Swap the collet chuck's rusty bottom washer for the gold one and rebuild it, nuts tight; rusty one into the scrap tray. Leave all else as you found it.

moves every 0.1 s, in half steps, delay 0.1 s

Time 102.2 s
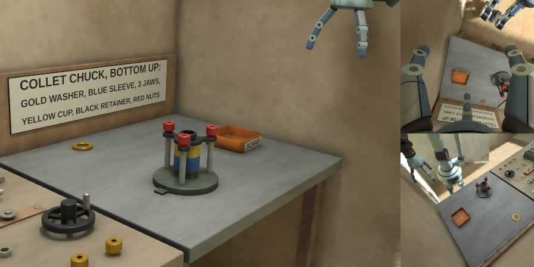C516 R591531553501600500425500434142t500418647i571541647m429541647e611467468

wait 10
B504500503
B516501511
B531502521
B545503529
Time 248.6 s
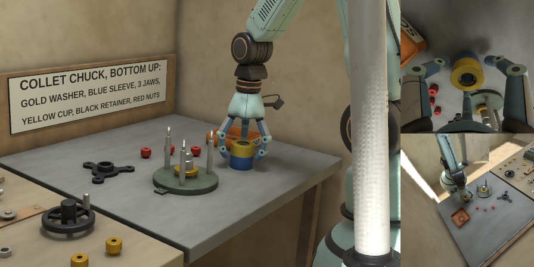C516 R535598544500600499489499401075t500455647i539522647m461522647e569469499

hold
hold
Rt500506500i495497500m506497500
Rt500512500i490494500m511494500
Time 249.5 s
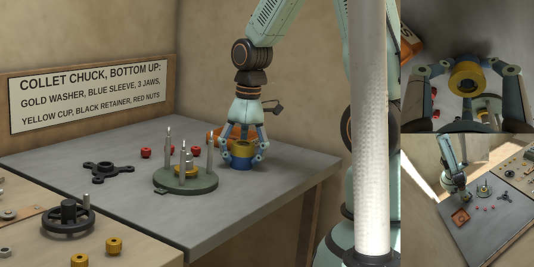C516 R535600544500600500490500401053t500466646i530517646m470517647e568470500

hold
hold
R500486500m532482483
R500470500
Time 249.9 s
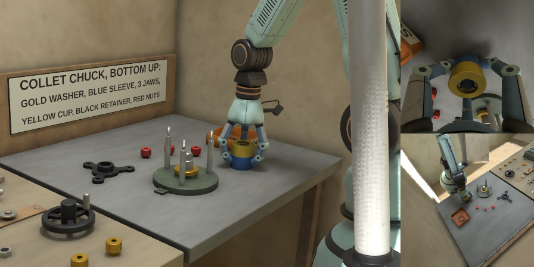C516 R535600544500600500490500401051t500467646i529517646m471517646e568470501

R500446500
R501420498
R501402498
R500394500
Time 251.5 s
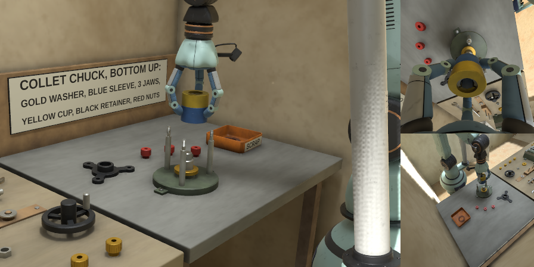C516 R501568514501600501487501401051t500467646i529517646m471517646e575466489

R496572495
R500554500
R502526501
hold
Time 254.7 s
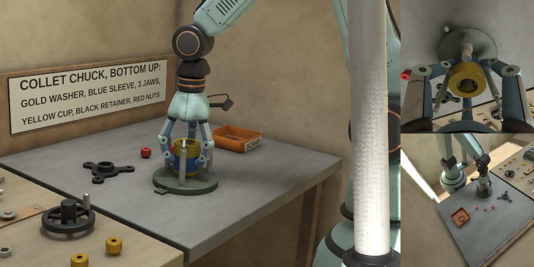C516 R501592514500600500485500401051t500467646i529518646m471517646e562470494

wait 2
R500502500t500518494i476485489m524485489
Rt500506498i491495497m509495497
Rt500499500i501501500m499500500
Rt500497500i502502500m497501500
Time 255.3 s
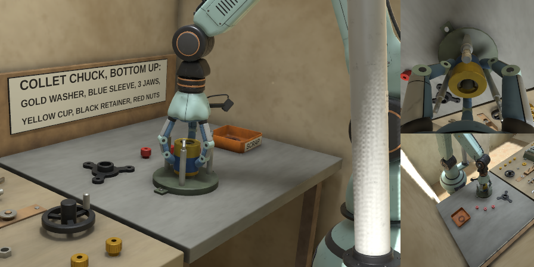C516 R501592514500600501485501401052t500467646i530517646m471517646e562470494

Rt500495500i504503500m496502500
Rt500491500i507504500m492504500
Rm494504500
Ri504502500
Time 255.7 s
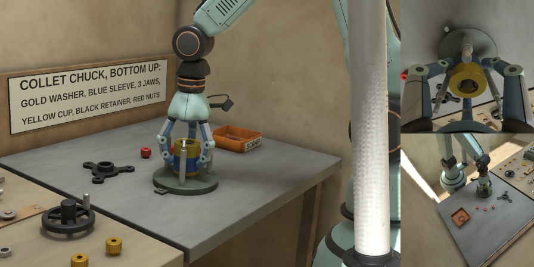C516 R501592514500600500485500401062t500461646i534520646m466519647e562470494

Rt500498501m499501500
hold
R500494500
R500474500
R501450498
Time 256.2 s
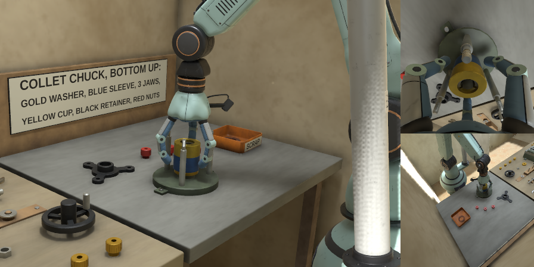C516 R501591514500600500485500401071t500456647i537522646m462522646e563470493

R501424498
R497408501
R481408504
R459424506498498499500
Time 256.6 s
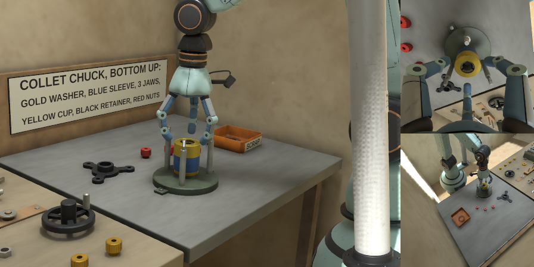C516 R501576514500600500485500401071t500456647i537522646m462522646e571467490

R429456511
R407488515500498500500
R397502516500496500500
R395502515
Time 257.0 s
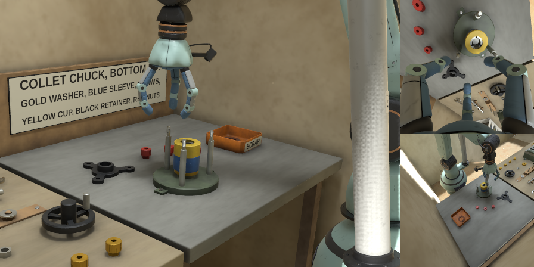C516 R484565517500600500487500401071t500456647i537522646m462522646e559471494

R397506516500498500500
R401516516499496502500
R413542513501496503500
R433568509
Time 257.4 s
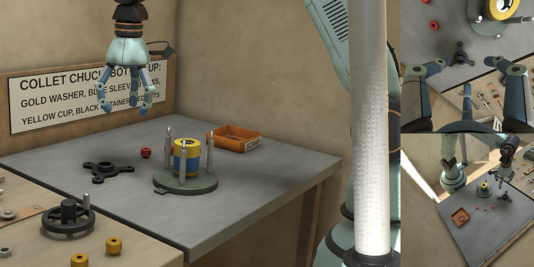C516 R464567520501600499489500401071t500456647i537522646m462522646e544479497

R462590505502498501500
R486598503
R497584501501498503500
R500562500
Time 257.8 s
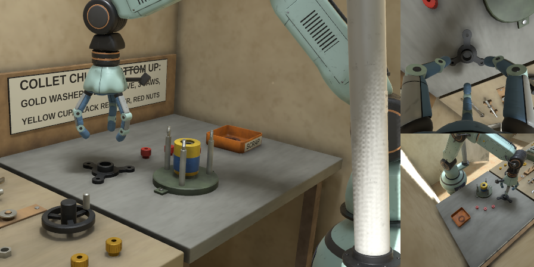C516 R455585521501600500490500400071t500456647i537522646m462522646e532489500

R500536500
R502512501500500500500
R503500499
hold
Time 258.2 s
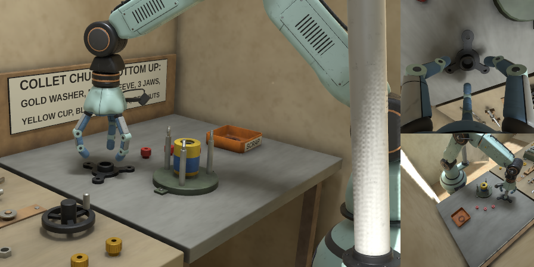C516 R455594521500600500491500400071t500456647i537522646m462522646e530491501

hold
hold
R500518500t500505500i496497500m504497500
R501536498
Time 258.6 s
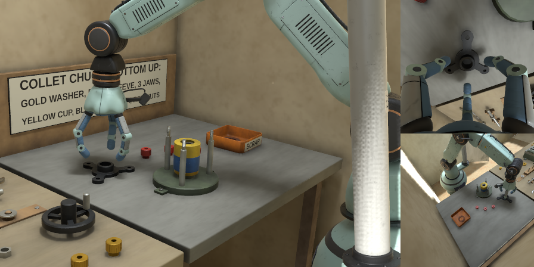C516 R455594521500600500491500400071t500456647i537522646m462522646e530491501

R500538500500502500500t500505500m504497500
R502528501t500504499i496498499m504498499
R502514501t500512497i486492496m514492496
Rt500505499i495497499m506497499
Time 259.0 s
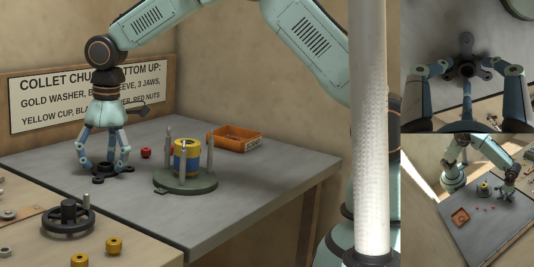C516 R455601521500600500490500400059t500462646i533519646m467519646e527494501

Rt500498501i502501501m498501501
hold
Rt500503501i499499502m502499502
Rt500505500i497498501m503498501
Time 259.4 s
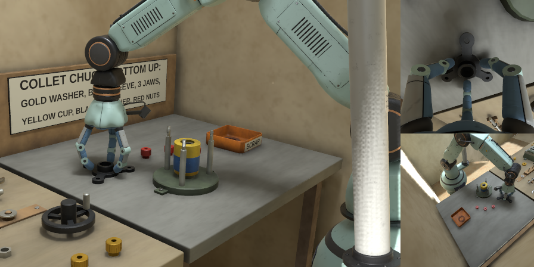C516 R455601521500600500490500400056t500463647i531518646m469518646e527494502

Rm504498500
Rt500505500i496497500m505497500
Rt500505500i495497500m505497500
Rt500505500m505497500
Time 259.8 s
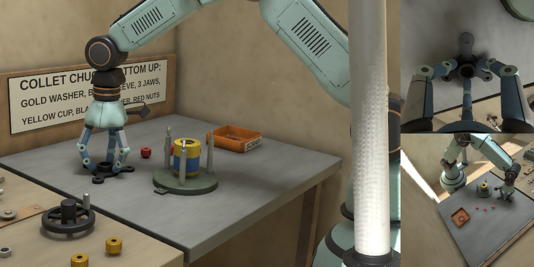C516 R455601521500600500490500400042t500472647i526515647m475514647e527494502

Rt500505500i495497500m505497500
Rt500505500i495497500m501500500
Rt500501500i495497500
Rt500502499i498499499m504498498
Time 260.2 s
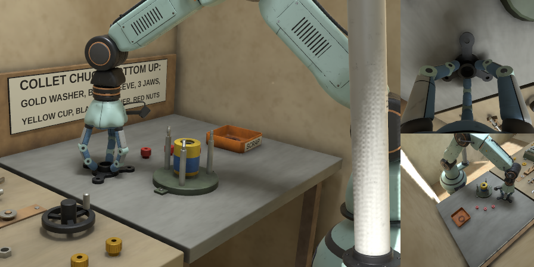C516 R455601521500600500490500400034t500475647i521512647m477513647e527494502

Rt500509496i490494495m514492494
Rt500515494i483491491m521488490
Rt500515494i483491491
Ri483491491m519488490
Ri483491491m520487490
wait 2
R500484500
R500464500
R498436499t500515493i481491491m521486489
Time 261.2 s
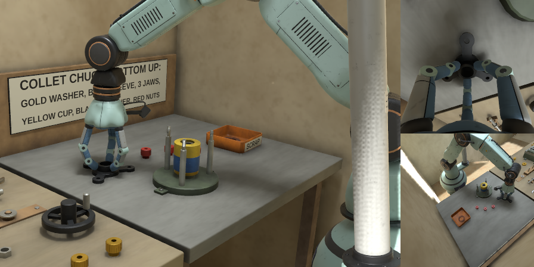C516 R455600521500600500490500400032t500476646i520511646m478513647e528493501

R500410500t500517492i479490489m523485487
R503396499500502500500t500519491i477489487m525484485
R507392497m526484485
R528400495
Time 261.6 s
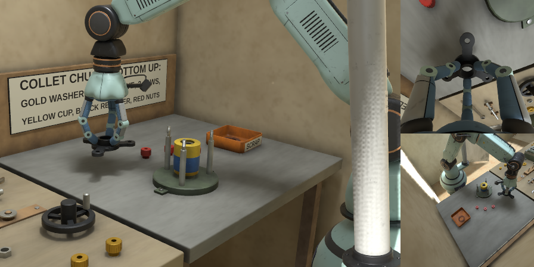C516 R455582521500600500490500401032t500477646i520511646m478513647e533488500

R555416492500502500500
R581446488
R599476484
R605492483498502499500
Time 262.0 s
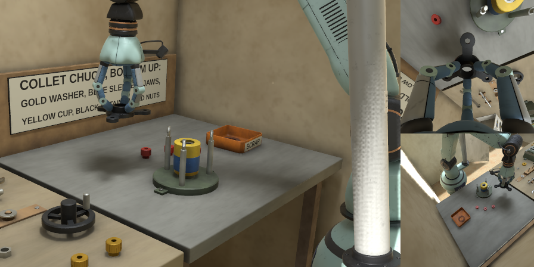C516 R469565519499600500488500401032t500477646i519511646m478513647e552475495

R606498484
R606500484
R603502484
R577516488501502498500
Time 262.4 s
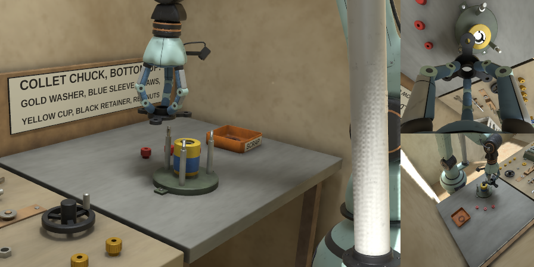C516 R489565515499600500488500401032t500477646i519511646m478513647e567468492

R543530494
R517524497499500497500i478489488m525483485
hold
hold
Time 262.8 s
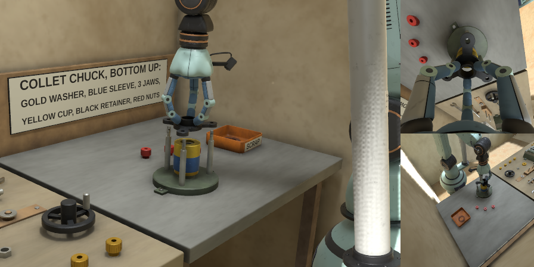C516 R501569514500600500487500401032t500477646i519511646m478513647e574466489

hold
R502500501
R503504502500498500500
R503506502
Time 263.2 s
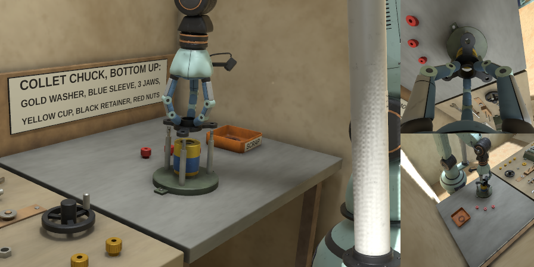C516 R501570514500600500487500401032t500477646i519511646m478512647e574466489

R502508501500498500500
R500508500
R500508500
R500508500
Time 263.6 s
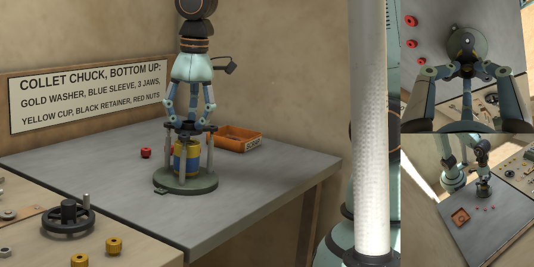C516 R501572514500600500488500401032t500477646i519511646m478512647e573467490

R500508500
R500508500
R500508500
R500508500
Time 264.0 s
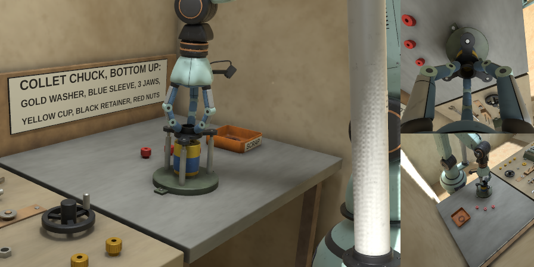C516 R501574514500600500489500401032t500477646i519511646m478512647e572467490

R500508500
R500508500
R500508500
R500508500
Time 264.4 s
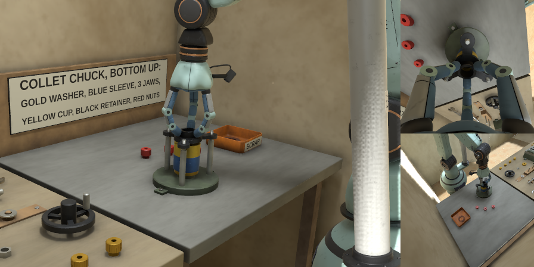C516 R501576514500600500489500401032t500477646i519511646m478512647e571467490

R500508500
R500506500
R500506500
R500498500
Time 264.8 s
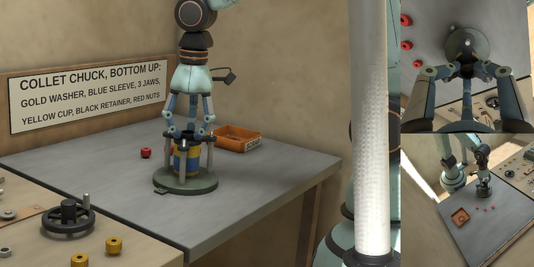C516 R501577514500600500489500401032t500477646i519511646m478512647e571467491

hold
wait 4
R500502500t499514494i484493493m518488491
Rt500504498i495498498m506496498
R500500500t500499500i501501500m499501500
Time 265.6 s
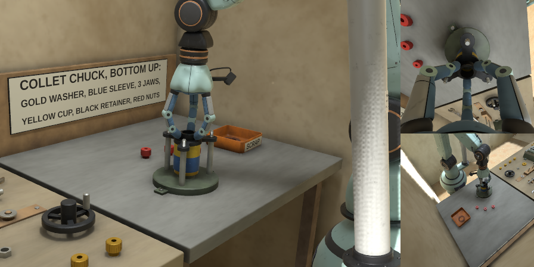C516 R501577514500600500488500401034t500476646i520512646m477513647e571467491

Rt500497500i503501500m497501500
Rt500495500i504502500m496502500
hold
Ri503502500
Rm500501500
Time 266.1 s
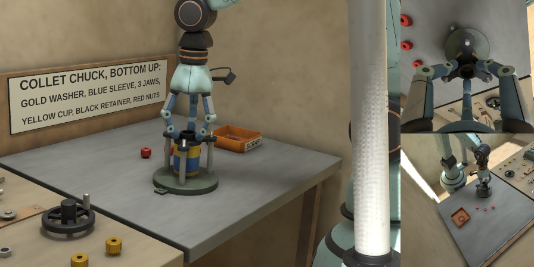C516 R501577514500600500488500401043t500471646i524514646m473515647e571467491

Rt500499500i502501500
hold
R500494500
R500474500
R498456506500498500500
R492454533500492500500
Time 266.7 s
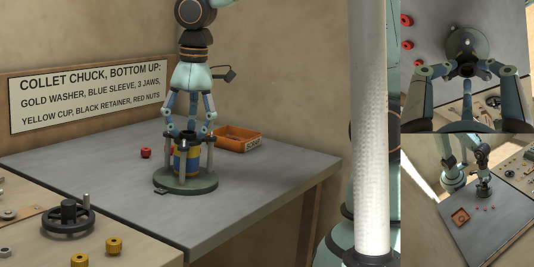C516 R501573514500600500489500401045t500470646i526515646m473516647e573467490

R483462563500484500500
R477480586500480500500
R474494594500478500500
R473500595500478500500
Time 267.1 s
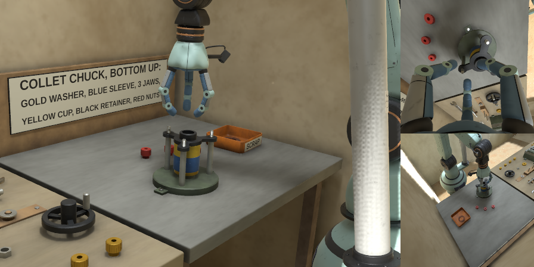C516 R498567526500600500499500400045t500470646i526515646m473516647e570468492

R474502597502478501500
R474506597502478501500
R476516591502480501500
R481544572502480501500
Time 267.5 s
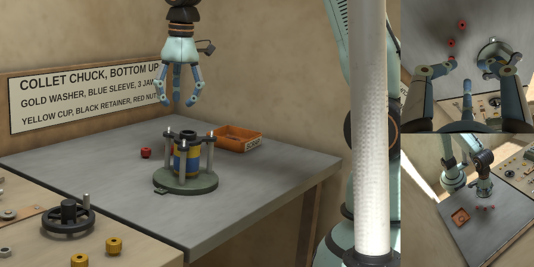C516 R492568550500600499518499402045t500470646i526515646m473516647e557475504

R485572550503478499500
R493588524503478499500
R498592506502480501500
R500580500502486501500
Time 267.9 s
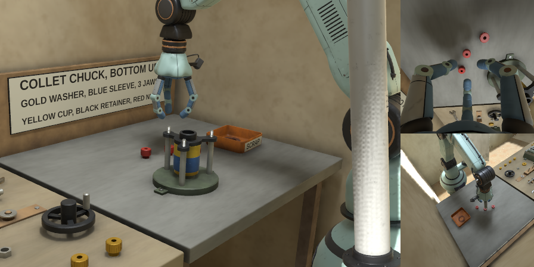C516 R489581559501600499531499405045t500470646i526515646m473516647e550480510

R500556500502492501500
R501530498
hold
hold
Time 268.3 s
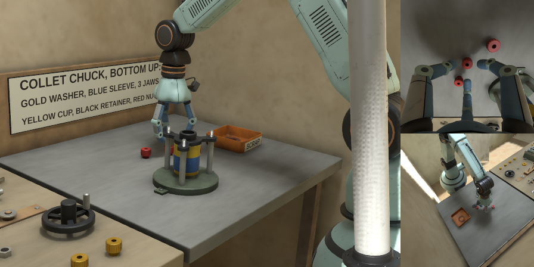C516 R489594559500600500538500408045t500470646i526515646m473516647e546484513

hold
hold
R498520499
R498538499
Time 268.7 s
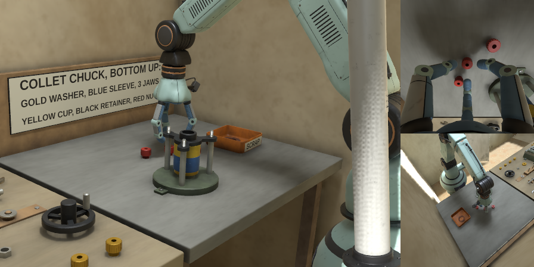C516 R489595559500600500538500408045t500470646i526515646m473516647e546484513

R500538500
R500526500
R500512500
R500504500
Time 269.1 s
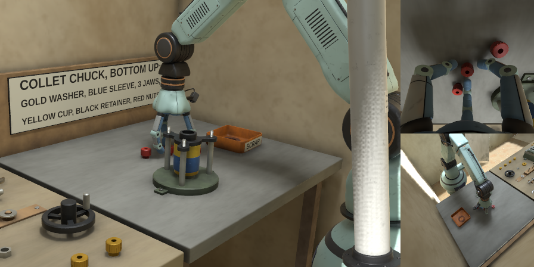C516 R489601559500600500538500408045t500470646i526515646m473516647e544486515

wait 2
Rt500504501i496498501m505497500
hold
Rt500504500i496498500
Rt500506500i495497500m505497500
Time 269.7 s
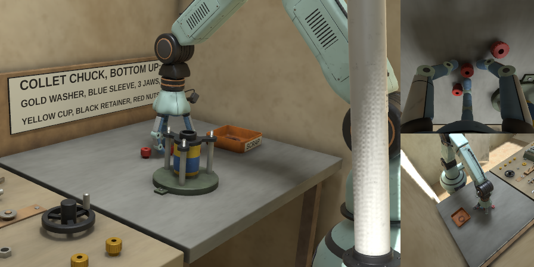C516 R489601559500600500538500408039t500473647i524514647m476514647e544486515

Rt500506500i495497500m505497500
Rt500505500i495497500m505497500
Rt500506500i495497500m505497500
Rt500506500i495497500m505497500
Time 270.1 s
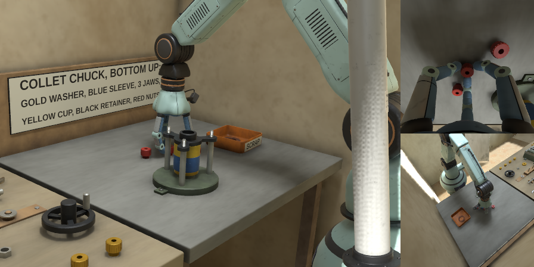C516 R489601559500600500538500408027t500479647i519511647m482511647e544486515

Rt500506500i495497500m505497500
Rt500503499i496498498m504497498
Rt500506496i490495494m510494494
Rt500510494i485492491m514491491
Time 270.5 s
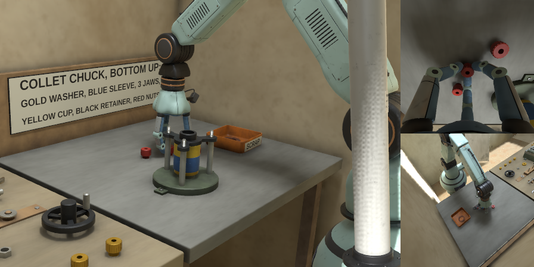C516 R489601559500600500538500408021t500482648i516509648m484510648e544486515

Rt500511494m514491492
hold
Rm513492493
hold
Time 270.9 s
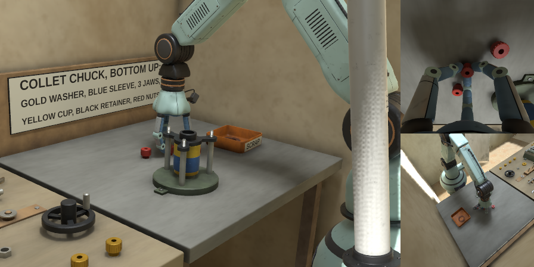C516 R489601559500600500538500408019t500483646i515509646m485509647e544486515

hold
R500484500
R500466500500496500500
R500442500500490500500
R501422498500486500500
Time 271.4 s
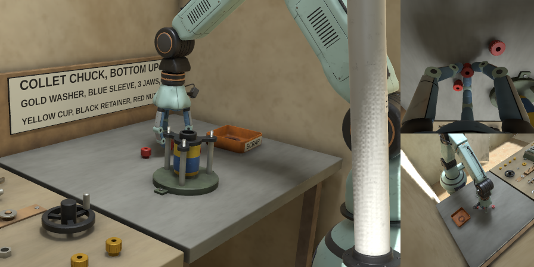C516 R489594559500600500542500409019t500483646i515509646m485509647e546484513

R501408498500484500500
R501402498498482499500
R506404492498480499500
R512414479500480500500
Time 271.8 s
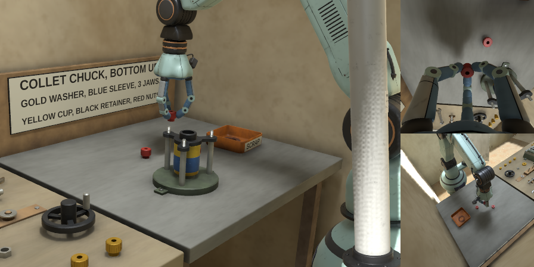C516 R489576558500600500552500414019t500483646i515509646m485509647e551479509

R527436453500482500500
R543464430500482500500
R550484420500482500500
R551496419498482499500
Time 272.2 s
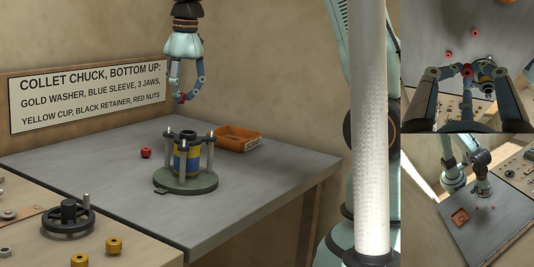C516 R496564547499600501563501423019t500483646i515509646m485509647e561472500

R553500417498482499500
R551500416498482499500
R553502417498482499500
R548508424499482497500
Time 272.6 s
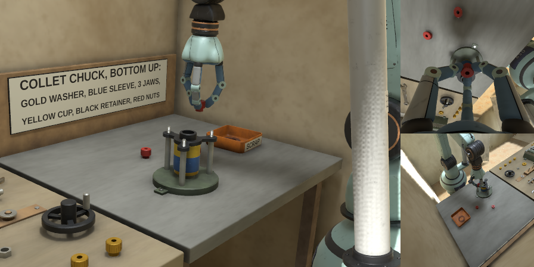C516 R508564529499600500573501432019t500483646i515509646m485509647e575466490

R534524448498488499500
R514536476498494499500
R503528492
hold
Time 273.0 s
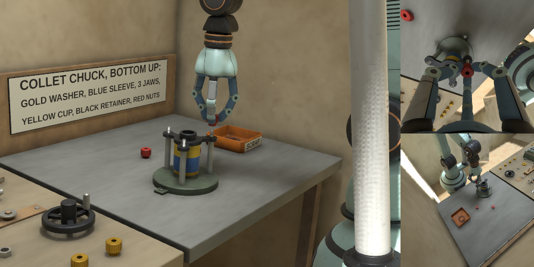C516 R514570519500600500579500438019t500483646i515509646m485509647e583465486

hold
hold
hold
R501502503
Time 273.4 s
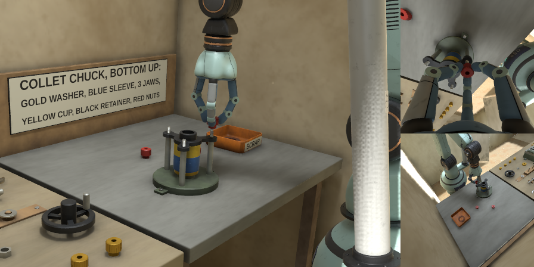C516 R514570519500600500579500438019t500483646i515509646m485509647e582465486

R501504503
R500508500
R500510500
R500510500
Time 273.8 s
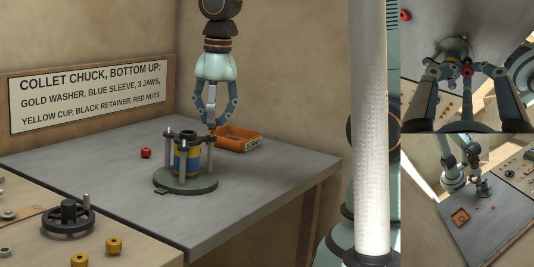C516 R514572519500600500579500438019t500483646i515509646m485509647e581465486

R500510500
R500512500
R500512500
R501510498
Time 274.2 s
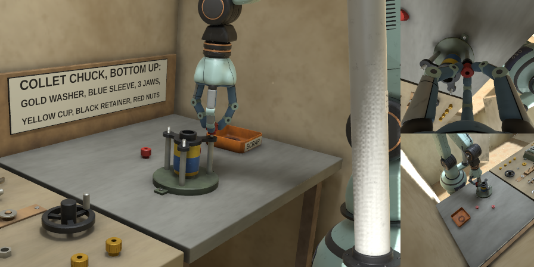C516 R514574519501600500579500438019t500483646i515509646m485509647e580465487

R500510500
R500500500
R500498500
hold
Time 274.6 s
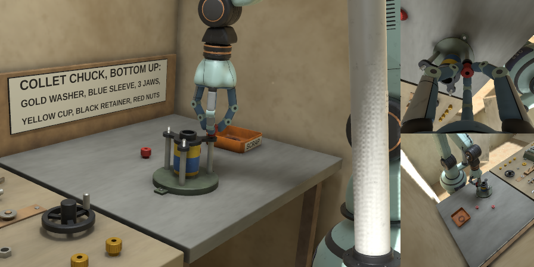C516 R514575519500600500579500438019t500483646i515509646m485509647e580465487

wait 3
R500500500500502500500
R500500500500506500500
R500500500500516500500
R500500500500532500500
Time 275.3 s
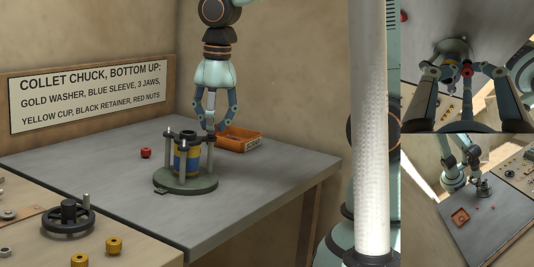C516 R514575519500600500576500435019t500483646i515508646m485509646e580465487

R500500500500564500500
R500500500500592500500
R500500500500604500500
R500500500500606500500
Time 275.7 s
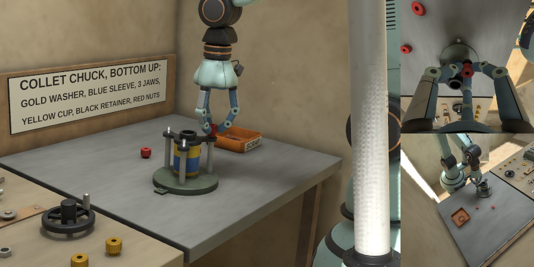C516 R514575519500600500532500405019t500483646i515508646m485509646e580465487

R500500500500606500500
R500500500500608500500
R500500500500608500500
R500500500498606499500m513490493
